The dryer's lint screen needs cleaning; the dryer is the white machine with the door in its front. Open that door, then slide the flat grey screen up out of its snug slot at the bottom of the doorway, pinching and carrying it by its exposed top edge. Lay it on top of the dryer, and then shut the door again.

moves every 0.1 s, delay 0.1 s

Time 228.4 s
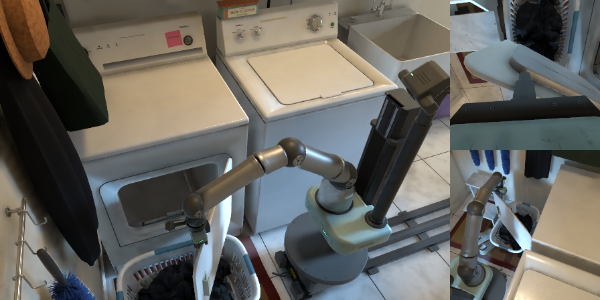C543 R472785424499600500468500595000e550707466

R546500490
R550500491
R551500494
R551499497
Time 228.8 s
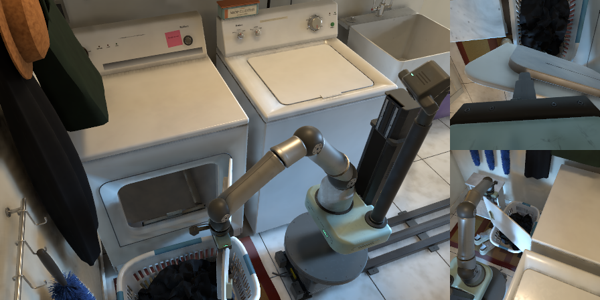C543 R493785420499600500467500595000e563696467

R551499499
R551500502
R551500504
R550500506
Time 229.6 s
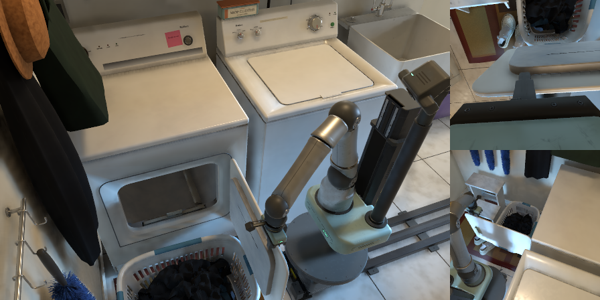C543 R538785425499600500467500595000e592679478

R544500516
R536500515
R529500514
R525500513
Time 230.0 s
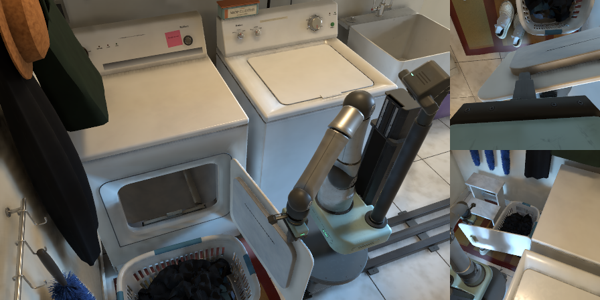C543 R556785431499600500467500595000e605675487

R524500513
R520500511
R515500508
R513500508
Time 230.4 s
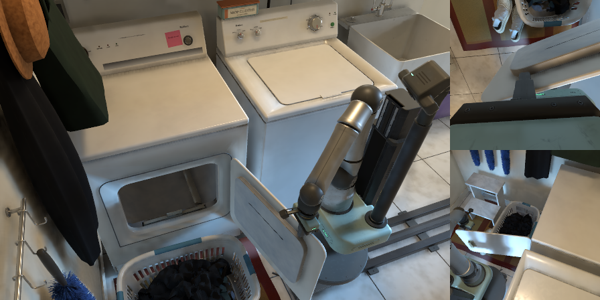C543 R566785437499600500467500595000e613674493

R513500508
R513500508
R511499507500500499526
R500498500
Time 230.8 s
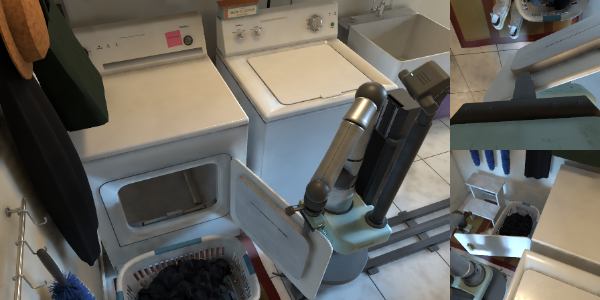C543 R571785440499600500468500595000e617674498

R489498492
R484498488
R485497489
R491498493
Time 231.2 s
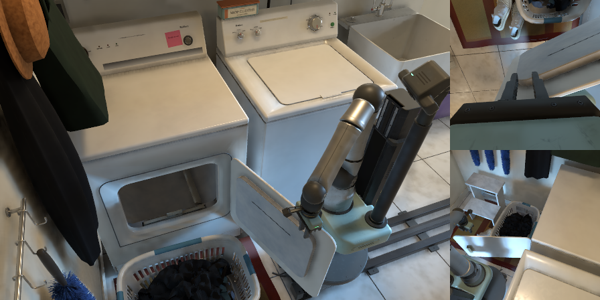C543 R567784437500600500467500595026e615674495

hold
R500500500
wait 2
R497501499500500501500
R491502499500501502500
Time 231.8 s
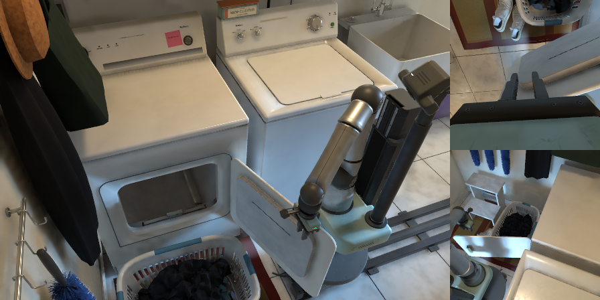C543 R565784436500600500467500595026e613674494

R482503498500502503500
R473504498499503504500
R463506498499504505500
R454507499499505507500
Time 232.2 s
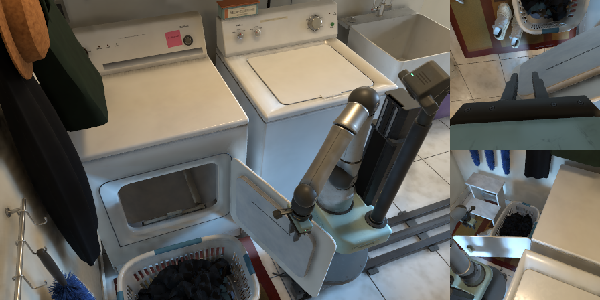C543 R556785435495600499471499596026e609675491

R446510501499505508500
R438512505499506509500
R430514509499506511500
R425517515500506512500
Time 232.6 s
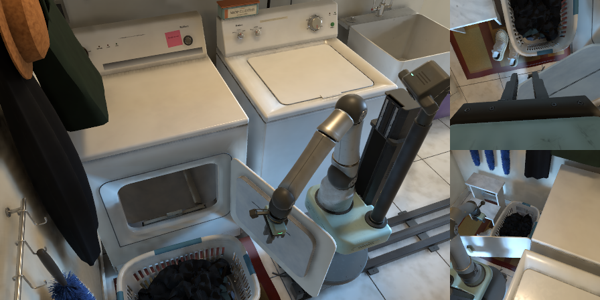C543 R530790436483598499480497598026e598677484

R421519521500506513500
R418522528501505513500e455519488
R417524535502504513500e452523491
R419527542502503514500e453526492
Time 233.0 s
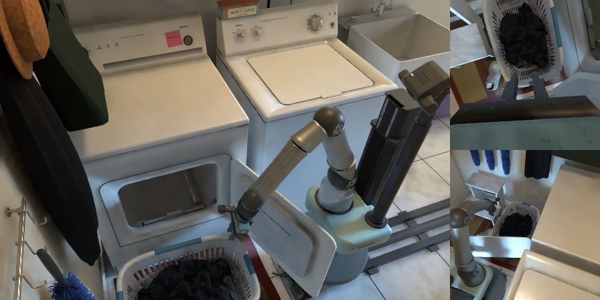C543 R495799447465594502488493599026e579684477

R423529548503502513500e453529494
R428531552504501512500e453532497
R435533556504499511500e455535501
R443535558504497510500e457537504
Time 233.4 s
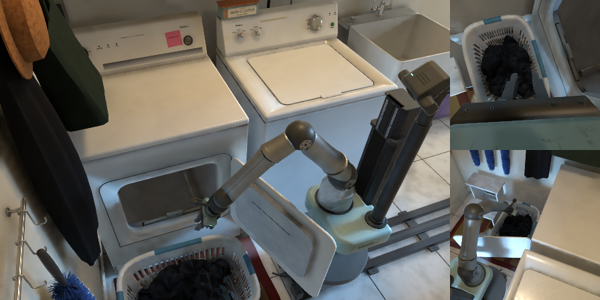C543 R462813468449586508492486599026e558697475

R451537558504496508500
R460538557504495506500
R468539555504495504500
R476539552504494503500e472541510
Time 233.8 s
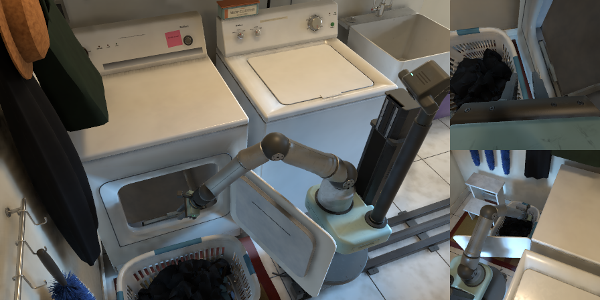C543 R442829494441580510488479597026e539713479

R484539548504493501500e475541509
R491538542503493500500e479538511
R495535538502493499500e483534512
R499532532501494498500e486531512
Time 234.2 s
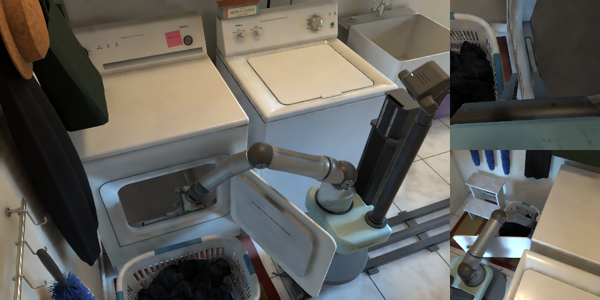C543 R436847514439579507478475594026e528731486

R502528527501495498500e489527511
R503524522501496498500e492522509
R504519517501497498500e494517508
R503513512501497498500e496512507
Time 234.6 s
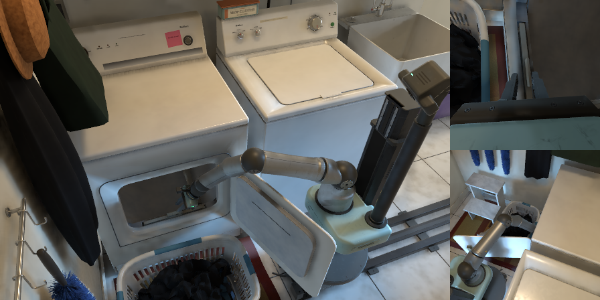C543 R437859525442581504470474592026e523743491

R502507505e498507503
R501502502
hold
hold
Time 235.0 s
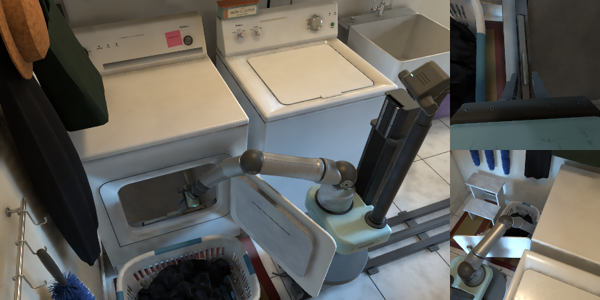C543 R438861527443582503468474591026e522746493

hold
R496510503
R493519505
R494521506
R495516504
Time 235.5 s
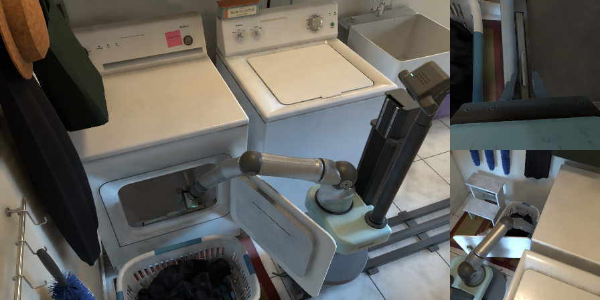C543 R436865528443582503468474591026e521750495

R496514503
R497513502
R498512501
R499511500
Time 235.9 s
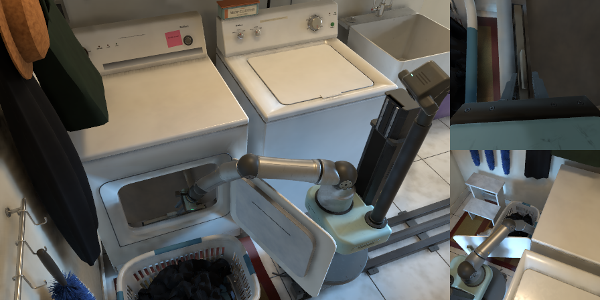C543 R434872530443582503468474591026e520757497

R499506500
hold
R500500500
R500500500500500500474
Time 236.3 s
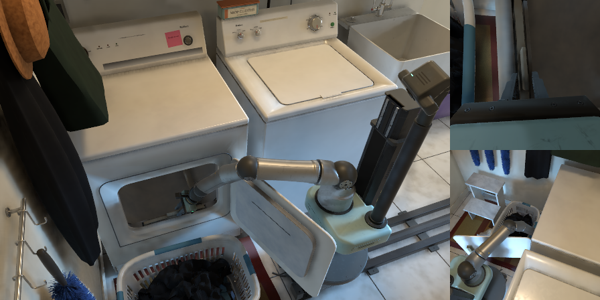C543 R434875530443582503468474591026e520760497

hold
hold
hold
hold
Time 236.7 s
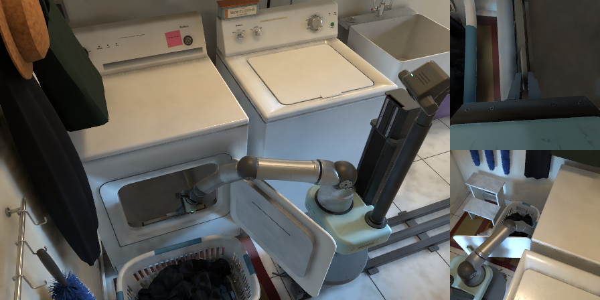C543 R434875529443582502468475591010e520759497

hold
R500491501
R501482499
R500475497
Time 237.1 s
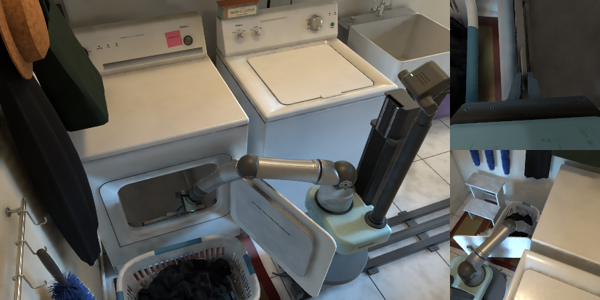C543 R434873529443582502468476592010e520758498

R500474496503500501500e504479487
R501471496504500502500e505477484
R501470494505500502500e506476483
R502472492506500502500e507479477
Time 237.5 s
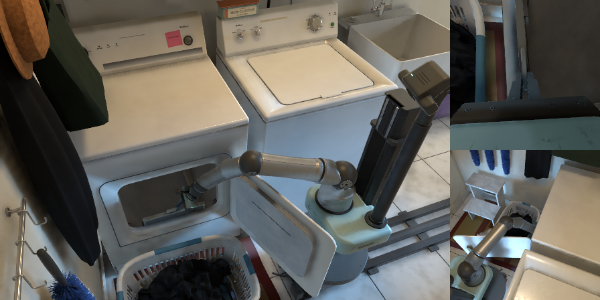C543 R435863526443582503468474591009e522748494

R504475488508500503500
R505477484511500504500
R506478481513500504500
R507476479513500504500
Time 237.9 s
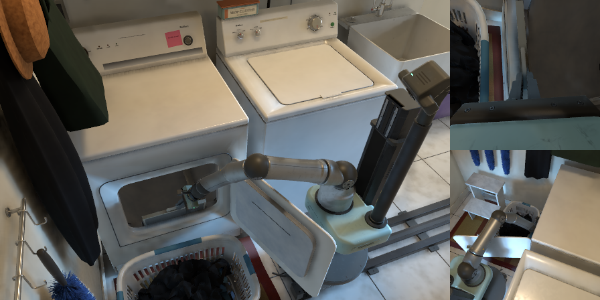C543 R437852521440579511469465588008e525740481

R508473476512500504500
R510470471509500503500
R512470468506500502500
R511474470504501502500
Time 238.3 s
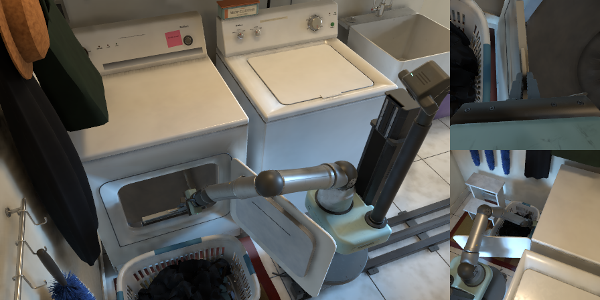C543 R442839508435572524471447580007e534737457

R508481477503501501500
R504490488
R501496496
R500500499
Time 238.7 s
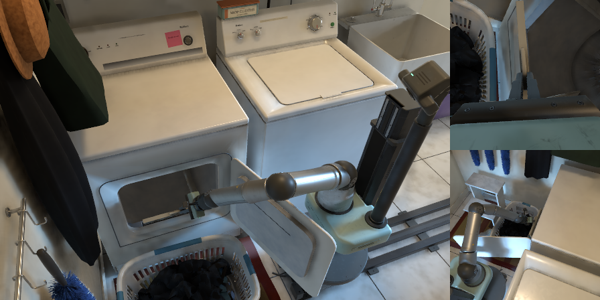C543 R445832500435571528473444578007e542731449

R500500500500499501500
hold
hold
R502490491502501500500
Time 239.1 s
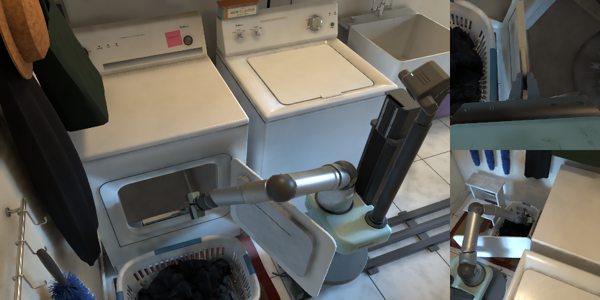C543 R445832500434570527472444578007e542732448

R505479481503502501500
R507470473504503502500
R508464471505503502500
R508458472506503502500
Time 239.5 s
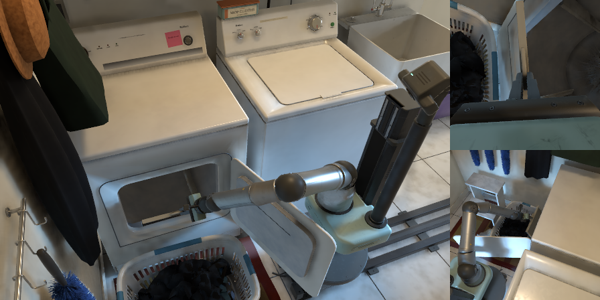C543 R447822491434568532476440576007e548726443

R506455476506503502500
R504452480507502502500e523472504
R503450483508502502500e521473506
R502449486508502502500e520478504
